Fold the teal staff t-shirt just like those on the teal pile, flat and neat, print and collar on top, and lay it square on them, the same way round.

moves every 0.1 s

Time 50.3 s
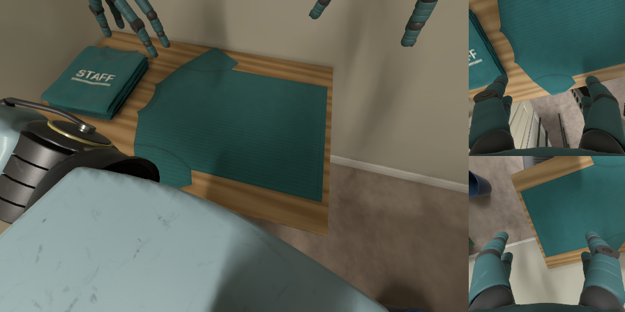C564 R543536324500600500415500553112t519434631i519566631m481566631r481434631e563501252 L444557349500600500585500447112t519566631i519434631m481434631r481566631e393515293 E532563

R500500498 L500499498
B496501505
B485502519
B470504538
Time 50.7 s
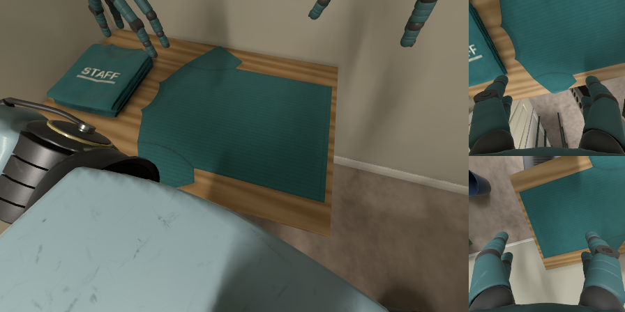C564 R543537323500600499415500553112t519434631i519566631m481566631r481434631e562500251 L443557349500600499585500447112t519566631i519434631m481434631r481566631e391514292 E532563

R496497494 B456505555
B449505563
B448505565
B453505558
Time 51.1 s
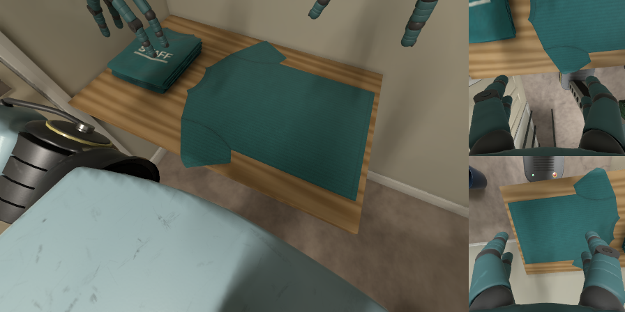C564 R543535323501600500415501553112t519434631i519566631m481566631r481434631e565500252 L443557349501600500585499447112t519566631i519434631m481434631r481566631e394515293 E532563

B463504546
B478502527
hold
hold
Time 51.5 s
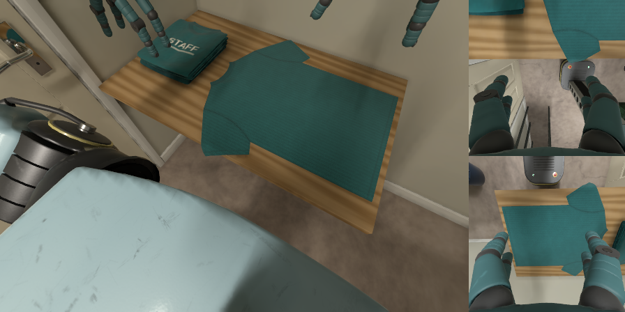C564 R544536324501600500415500553112t519434631i519566631m481566631r481434631e565501254 L444557349501600500585500447112t519566631i519434631m481434631r481566631e394515295 E532563

hold
hold
hold
hold
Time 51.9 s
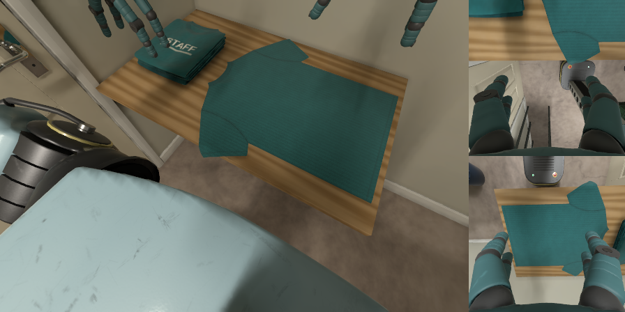C564 R543536324500600500415500553112t519434631i519566631m481566631r481434631e563501252 L443557349500600500585500447112t519566631i519434631m481434631r481566631e392515293 E532563

hold
hold
L502500500
hold
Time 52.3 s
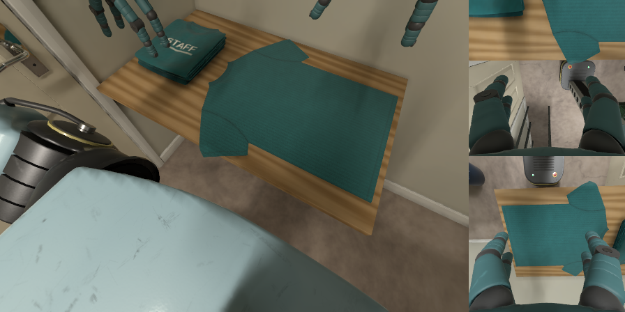C564 R543536324500600500415500553112t519434631i519566631m481566631r481434631e563501252 L444557349500600500585500447112t519566631i519434631m481434631r481566631e393515293 E532563

hold
hold
hold
E499500
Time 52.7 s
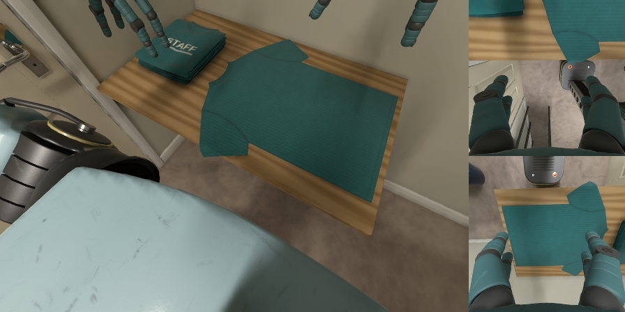C564 R543536324500600500415500553112t519434631i519566631m481566631r481434631e563501252 L444557349500600500585500447112t519566631i519434631m481434631r481566631e393515293 E532563

E483497
E456491
E427485
E412481
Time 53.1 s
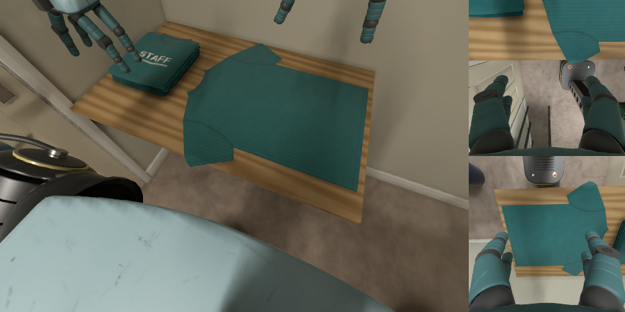C563 R531537329500600500409500542112t519434631i519566631m481566631r481434631e560501261 L429557341500600500591500458112t519566631i519434631m481434631r481566631e386515279 E524561

E421483
E448489
hold
hold
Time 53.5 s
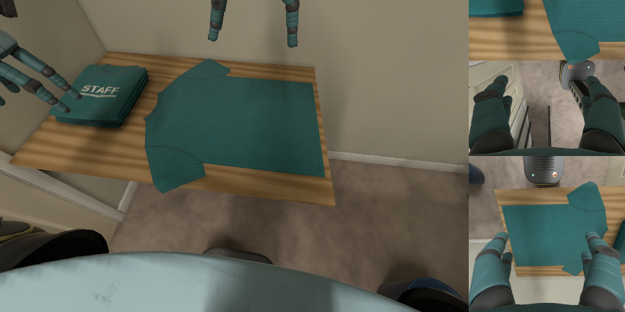C559 R503538334500600500401500516112t519434631i519566631m481566631r481434631e550502276 L402559318500600500599500484112t519566631i519434631m481434631r481566631e377516247 E508558

hold
hold
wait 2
R509505496500503500500t500502501i500497501m500497501r500503501 L506503499500497500500t500498501i500503501m500503501r500497501
R518511494500507500500t500506502i500491503m500491503r500509503 L512507499500493500500t500494502i500510503m500510503r500490503
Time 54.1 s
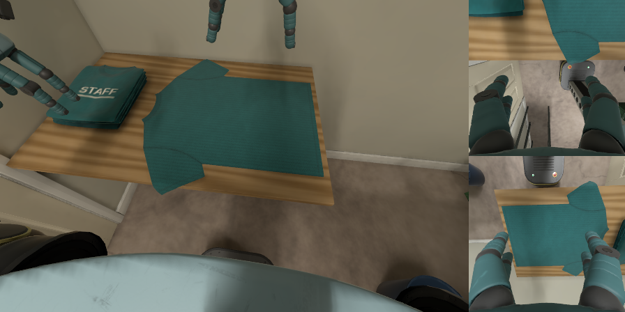C559 R504538334500600500401500517112t519435632i519565632m481565632r481435632e550502276 L402559318500600500599500486112t519565632i519435631m481435631r481565631e377516246 E508558

R527518491500510500500t500504501i500494502m500494502r500506502 L518512499500490500500t500496501i500506502m500506502r500494502
R533522490500512500500t500510503i500484504m500484504r500516504 L522514499500487500500t500489503i500517504m500517504r500483504
R536526489500514500500t500501500i500499500m500499500r500501500e538494490 L524517499500485500500t500499500i500502500m500502500r500498500
R538529488500516500500t500509502i500485502m500485502r500514502e540497490 L525519499500484500500t500491502i500515502m500515502r500485502
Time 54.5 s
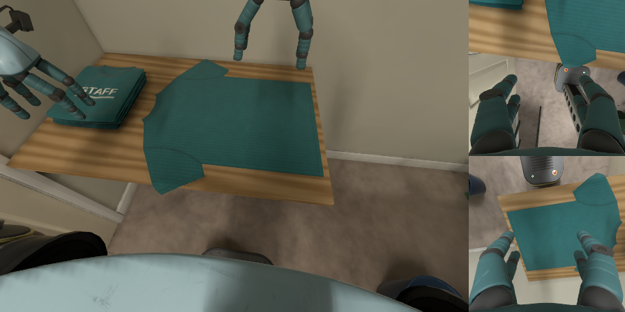C559 R512544332500600500404500527095t519442634i519554635m481554635r481446635e561500274 L407563318500600499600500498095t519557634i519446635m481446635r481554635e378515248 E508558

R539531487500518500500t500497498i500506498m500506498r500494498 L525521499501483500500t500504498i500494498m500494498r500506498
R540533487500519500500t500505501i500492501m500492501r500508501 L526523499501481500500t500494501i500508501m500508501r500492501
R542535487500520500500t500496497i500507496m500507496r500493496 L527524499501480500500t500503497i500493496m500493496r500507496
R542537487500520500500t500499498 L528526499500479500500t500501498
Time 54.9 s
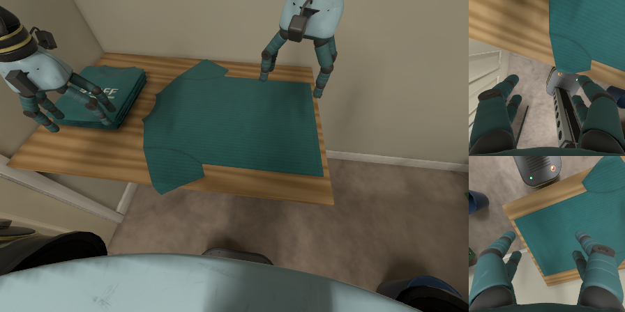C559 R526556328500600501413500549093t519444633i519553634m481553634r481447634e575500270 L416571318500600500598500521092t519556633i519448633m481448633r481552633e379512250 E508558

R542539487499521500500i500505497m500505497r500495497e540514491 L528528499500478499500t500502498i500495497m500495497r500505497
R541541487499522500500t500502499i500500498m500500498r500500498e540519493 L527529499500478499500t500498499i500500498m500500498r500500498
R540542488499523500500t500504499i500497499m500497499r500503499 L526530499501477499500t500496500i500503500m500503500r500496500
R539543488500524500500t500504500i500496500m500496500r500504500e535520492 L526531499501477500500t500496500i500504500m500504500r500496500
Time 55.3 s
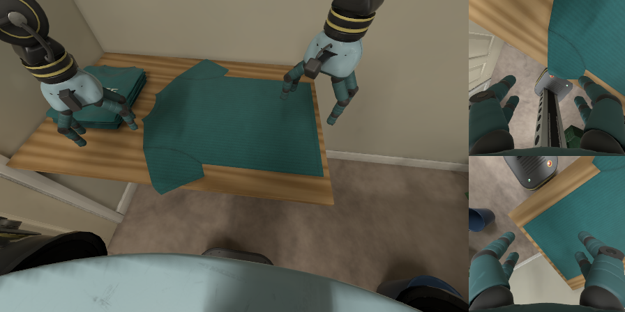C559 R538569324500600500427500568093t519445631i519554631m481554631r481445631e587505267 L424581318500600500590500544092t519555631i519446631m481446631r481554631e382509255 E508558

R536543489500524500500t500505500i500496500m500496500r500504500e534524494 L524531499501476500500t500496500i500505500m500505500r500495500
R534544489500524500500t500506501i500490501m500490501r500510501e533527495 L523532498500476500500t500496500r500496500
R532544490500523500500t500504500i500496500m500496500r500504500e531530496 L521533498500476499500t500496500i500504500m500504500r500496500
R529544491500523500500t500506501i500490501m500490501r500510501e528532496 L520533498500476499500t500496500i500505500m500505500r500495500e514496526
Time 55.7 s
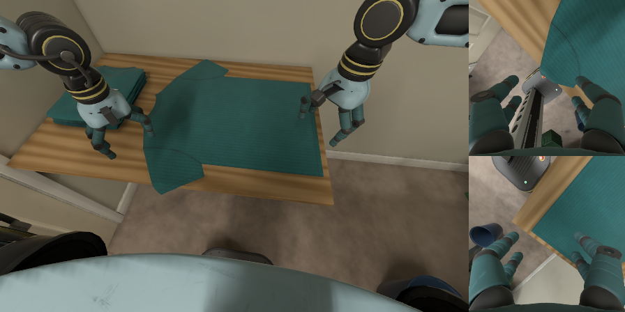C559 R549584321500600500447500585081t519451631i519548632m481548632r481452632e597513265 L431591318500600499575501566083t519550631i519451631m481451631r481549631e387505263 E508558

R526544492500523500500t500516500i500478499m500478499r500522499e525532496 L518533499501476499500t500496500i500505500m500505500r500495500e509503526
R523543492500523500500t500504500i500497500m500497500r500503500e522532497 L516533499501476500500t500496500i500505500m500505500r500495500e506508527
R521543493500523500500t500501499i500498499m500498499r500502499e518530498 L514533499501477500500t500496500i500505500m500505500r500495500e507508527
R519541494500522500500t500497499i500507499m500507499r500494499e516531498 L512532499500478500500t500496500i500505500m500505500r500495500e507509526
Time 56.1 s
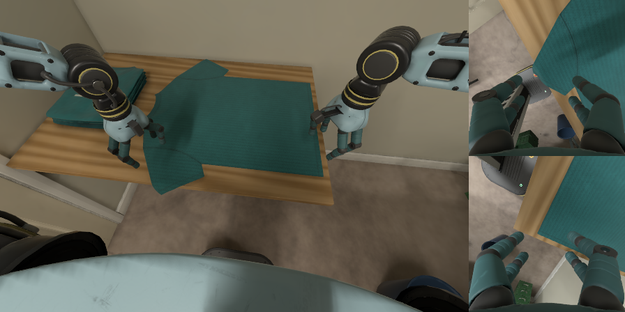C559 R555596319500600500467500595064t519458632i519539632m481539632r481461632e605523263 L436601318500600500558500581074t519546631i519455631m481455631r481544631e390506271 E508558

R516540495500521500500e512526499 L510531499500479500500t500496500i500505500m500505500r500496500e505512525
R513538495500520500500i500500499m500500499r500500499e509522500 L509530498500479500500t500496500i500505500m500505500r500495500e503515523
R511536496500519499500t500504500i500493500m500493500r500507500e506520501 L507529498501480499500t500495500e503513521
R508534497501518499500t500503500i500497500m500497500r500502500e506521502 L506527498501482499500t500495500i500504500m500504500r500496500e504513520
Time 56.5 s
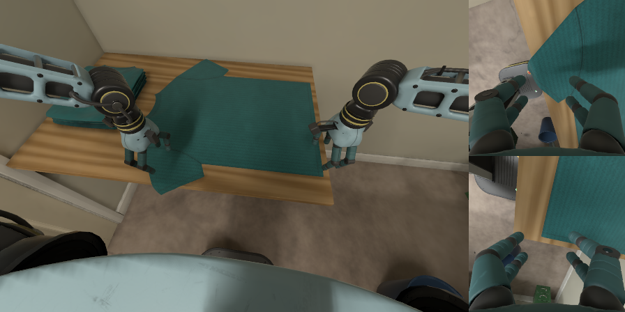C559 R560610318500600500492500600063t519459631i519539631m481539631r481462631e608530263 L439612318500600500535500594063t519540631i519461631m481461631r481539631e392510278 E508558

R507531497501517500500t500508500i500489500m500489500r500511500 L504525499501483499500t500497500i500505500m500505500r500495500e505511518
R505529498501515500500t500501500i500499500m500499500r500500501 L504523499500485500500t500491499i500515498m500515498r500485498e503513516
R504525498500513500500t500501500i500501500m500501500r500499500 L503521499500486500500t500497500i500502500m500502500r500498500e503512514
R503522498500511500500 L502518498500489500500t500491499i500512498m500512498r500488498
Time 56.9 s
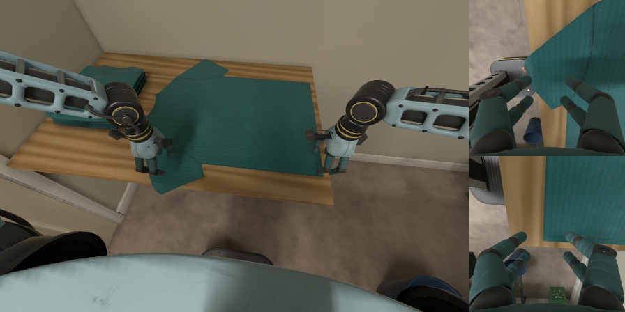C559 R562618317500600500507500600056t519462631i519535631m481535631r481464631e609536264 L440618318500600500521500598048t519534631i519470630m481470630r481530631e393514284 E508558

R502514499500508500500 L501512499500492500500t500502501i500495501m500495501r500505501
R501507499 Lt500502500
R500502499 Li500493501m500493501r500507501
Lt500502500
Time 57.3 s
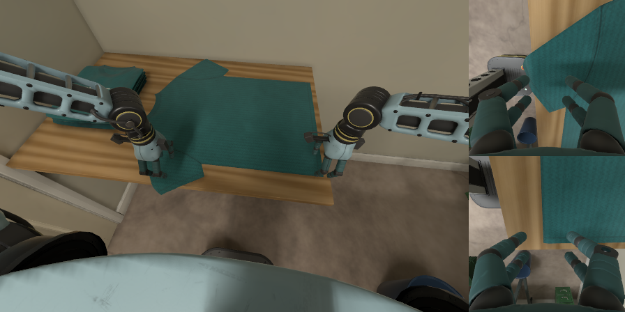C559 R562622317500600500514500599059t519462631i519537631m481537631r481462631e609537264 L441621318500600500514500599053t519535631i519466631m481466631r481534631e394515286 E508558

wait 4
L499499498
R500499498
hold
L500499499
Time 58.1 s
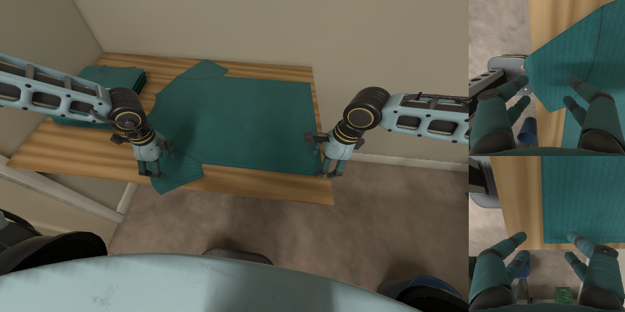C559 R562622317500600500514500599059t519462631i519537631m481537631r481462631e609537264 L440621317500600500514500599054t519536631i519465631m481465631r481535631e394515285 E508558

hold
hold
R500504499 L500504500
R501509499 L500509500t500499500i500502500m500502500r500498500e499508506
R501514499e500510503 L499515501i500501500m500501500r500499500e500511509
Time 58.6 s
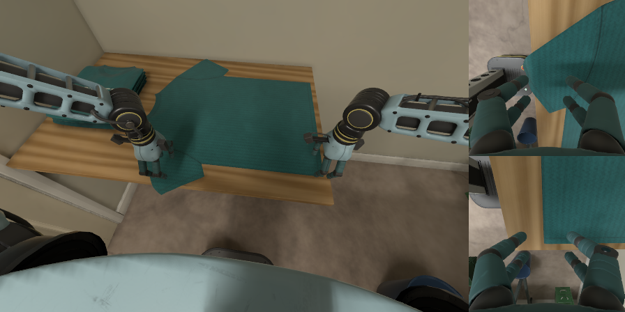C559 R562622317500600500514500599059t519462631i519537631m481537631r481462631e609537264 L440622318500600500514500599054t519536631i519465631m481465631r481535631e394515286 E508558

R502518499e500511503 L499518501
R502520499 L499520501t500495499i500507499m500507499r500493499
R502521499 L500520501t500499500i500501500m500501500r500499500
R502519499 L500519501501500500500t500496499i500507499m500507499r500493499
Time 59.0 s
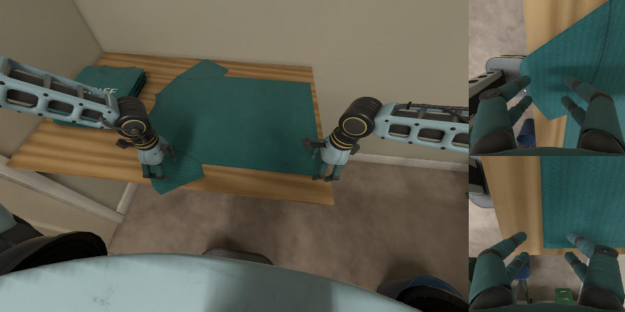C559 R563628317500600500514500599059t519462631i519537631m481537631r481462631e609541265 L440628318500600499514501599048t519533631i519468631m481468631r481532631e395519290 E508558

R501516499 L500516501t500501500i500498500m500498500r500502500
R501510498 L499510500
R500505499
hold
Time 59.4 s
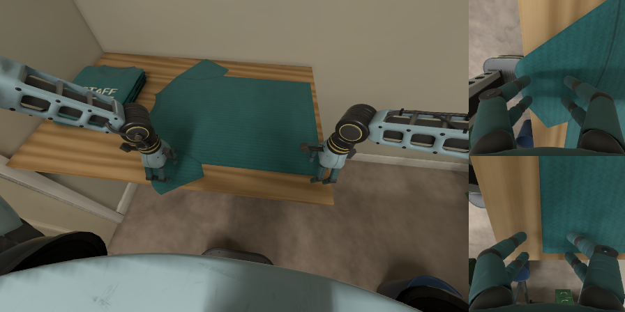C559 R563633317500600500514500599059t519462631i519537631m481537631r481462631e609542266 L440633319500600500514500599049t519533631i519468631m481468631r481532631e396521292 E508558

R500500499 L500500499
hold
hold
R500502499 L500502499
R500503499 L500503499
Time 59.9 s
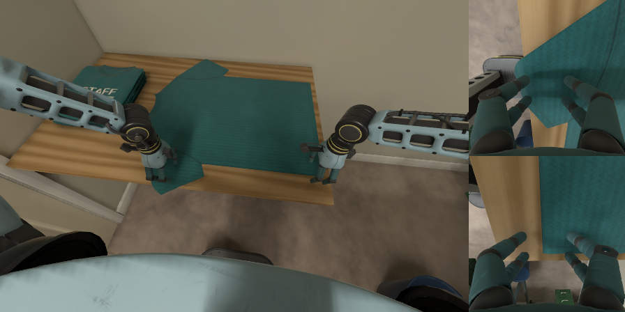C559 R563633317500600500514500599059t519462631i519537631m481537631r481462631e609543266 L440633319500600500514500599050t519533631i519467631m481467631r481533631e397521292 E508558

R500503499 L500503499
hold
hold
hold
R500501499 L500502499
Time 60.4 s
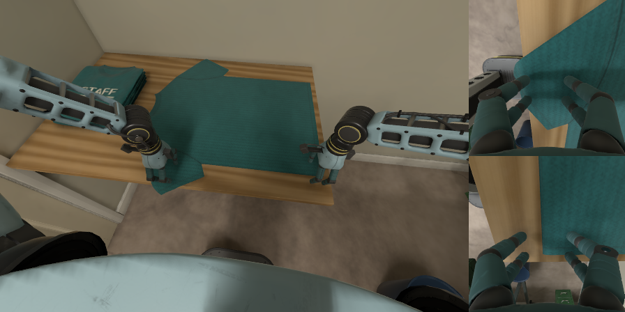C559 R563634317500600500514500599059t519462631i519537631m481537631r481462631e609543266 L440634319500600500514500599050t519533631i519467631m481467631r481533631e397521293 E508558

R500503499 L500503499
L500503499
R500502499
hold
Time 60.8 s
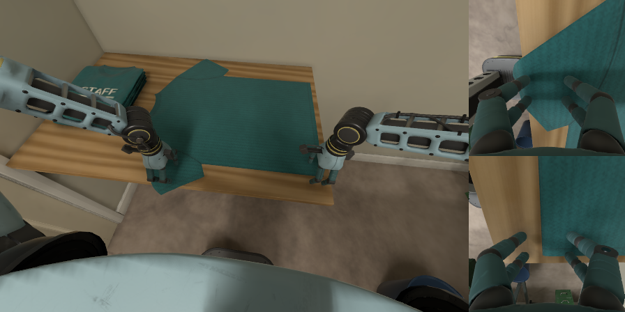C559 R563635317500600500514500599059t519462631i519537631m481537631r481462631e609543267 L440635319500600500514500599050t519533631i519467631m481467631r481533631e397522293 E508558

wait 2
R500501499 L500501499
R500502499 L500503499
hold
R500502499
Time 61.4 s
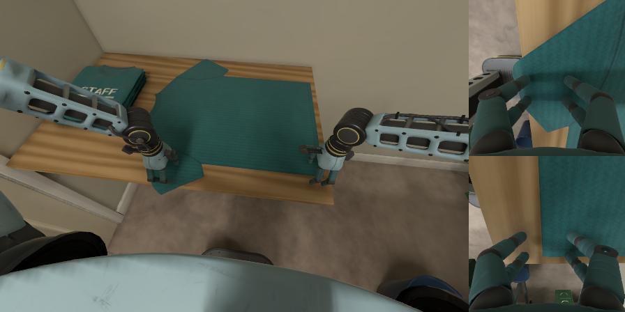C559 R563635317500600500514500599059t519462631i519537631m481537631r481462631e609544267 L440635319500600500514500599050t519533631i519467631m481467631r481533631e398522294 E508558

hold
R500500499
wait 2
R500501499 L500501499
R500502499 L500502499
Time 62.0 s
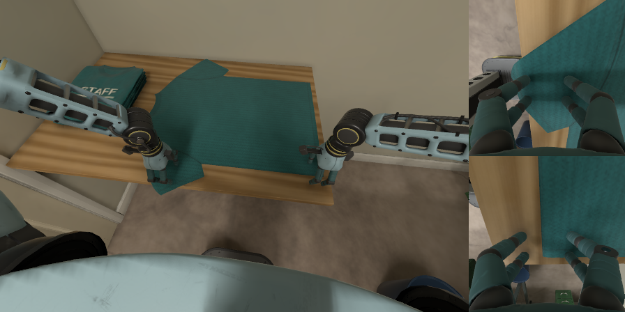C559 R563636317500600500514500599059t519462631i519537631m481537631r481462631e609544267 L440636319500600500514500599050t519533631i519467631m481467631r481533631e398522294 E508558

hold
hold
hold
R500502499 L499501499
Rm500501500 L499503499
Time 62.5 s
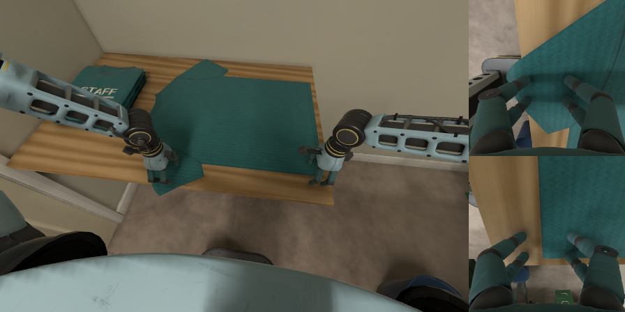C559 R563636317500600500514500599059t519462631i519538631m481538631r481462631e608544267 L440636319500600500514500599050t519533631i519467631m481467631r481533631e398522294 E508558

R500502499i500501500
R500502499 L500502499
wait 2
Ri500500501m500500501r500501500
Rt500505500i500493500m500493500r500507500 Lt500494500i500510499m500510499r500490499
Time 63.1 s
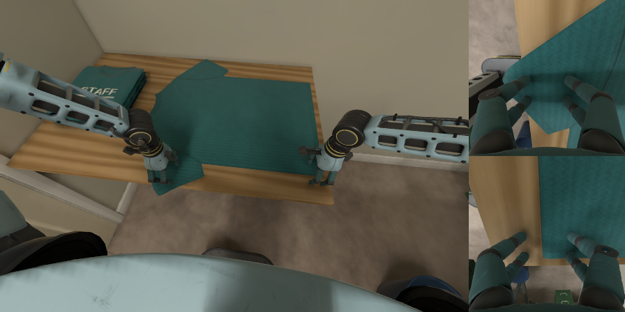C559 R563637317500600501514499599059t519462631i519538631m481538631r481462631e608544268 L440637319500600500514500599050t519533631i519468631m481468631r481533631e398523295 E508558

Rt500502500i500498500m500498500r500502500 Lt500487498i500520496m500520496r500480496
Rt500506499i500490499m500490499r500509499 Lt500482496i500527493m500527493r500473493
Rt500501500i500499500m500499500r500501500 Lt500487497i500518495m500518495r500481495
Rt500504500i500494500m500494500r500506500 Lt500493499i500507499m500507499r500492499
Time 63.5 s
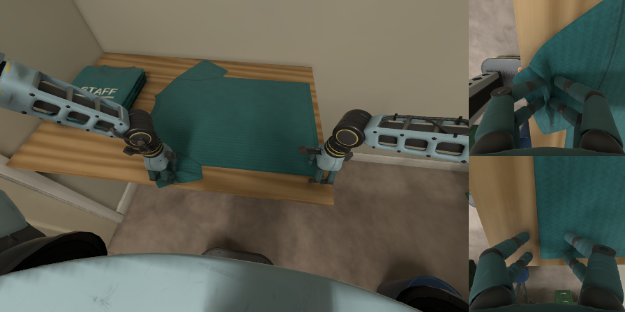C559 R563637317500600501514499599050t519467631i519533631m481533630r481468631e609544267 L440637319500600500514500599012t519518628i519490626m481489626r481511626e398523294 E508558

Rt500499501i500501501m500500501r500498501 Lt500498501i500499502m500499502r500501502
Rt500502500i500497500m500497500r500503500 Li500497503m500497503r500503503
Rt500501500i500499500m500498500r500499500 Lt500504502i500492503m500492503r500508503
Rt500501500i500498500m500498500 Lt500509502i500486503m500486503r500513503
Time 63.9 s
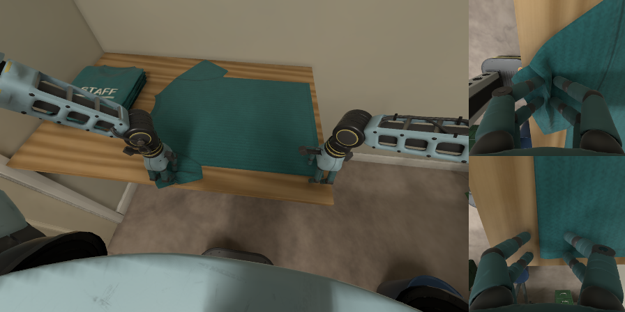C559 R563637317500600501514499599048t519468631i519533631m481533631r481469631e609544267 L440637319500600500514500599013t519517629i519488628m481488628r481513629e398523295 E508558

Rm500498501 Lt500511502i500485503m500485503r500515503
Ri500498500m500497501 Lt500510502i500486502m500486502r500514502
Ri500497500 Lt500508501i500488501m500488501r500512501
Lt500506501i500491501m500490501r500510501
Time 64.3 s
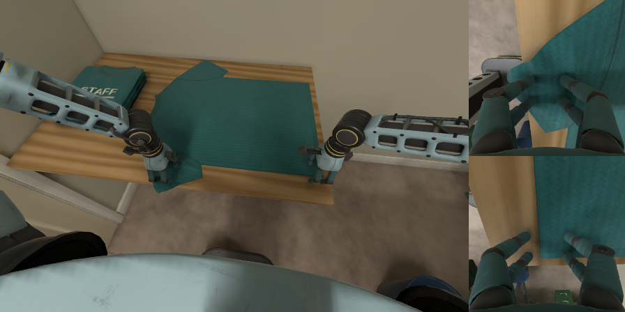C559 R563637317500600501514499599048t519468631i519532631m481533631r481469631e608544268 L440637319500600500514500599037t519527631i519474631m481474631r481526631e398523295 E508558

Rm500496500 Li500493501r500508501
Rt500502500i500496500r500503500 Lt500498500i500503500m500503500r500497500
Rt500509498i500487497m500486497r500513497 Lt500487497i500519496m500518496r500482496
Rt500503499i500495499m500495499r500505499 Lt500478493i500533488m500532488r500468488
Rt500499500i500500501m500499500r500499500 Lt500476491i500535484m500535484r500465484
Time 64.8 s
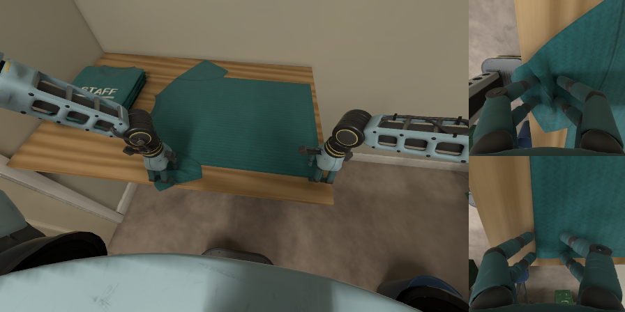C559 R563637317500600501514499599035t519474630i519525630m481526630r481476630e608544267 L440637319500600500514500599017t519518629i519485628m481484628r481515628e398523295 E508558

Rt500497501 Lt500485495i500521491m500521491r500479491
Rt500498501i500505502m500504502 Lt500496501i500503501m500507499r500493499
Ri500505501 Lt500500502i500499503m500502501r500498501
Rt500502500i500498500m500498500r500503500 Lt500501502i500498502m500501501r500499501
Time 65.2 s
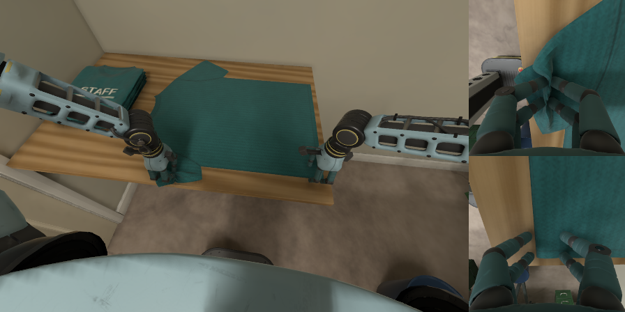C559 R563636317500600501514499599041t519471631i519528631m481528631r481471631e609544267 L440637319500600500514500599001t519511628i519494626m481491627r481508627e398523295 E508558

Rt500506499i500490498m500491498r500510498 Lt500505502i500493503m500496502r500505502
Rt500503500i500496500m500496500r500503500 Lt500510502i500486503m500488503r500512503
Rt500500501i500502500m500501500r500499500 Lt500512503i500484504m500486504r500515504
Rt500498500i500505501m500505501r500496501 Lt500512502i500486503m500487503r500515503
